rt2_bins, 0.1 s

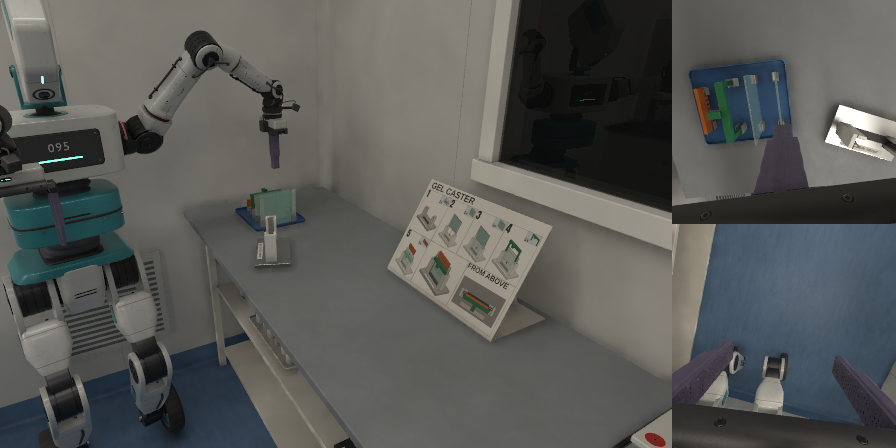R 417 -140 267, 0 0 -100, 0 -100 0, 128. L 101 660 235, 0 1 -100, 99 -13 0, 0. Base. Camera 1503 -195 685, -72 58 -38, 63 78 0

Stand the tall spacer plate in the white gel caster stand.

0 128 128 128 128 128 128 0 127 129 121 128 128 126 203 128 128 128
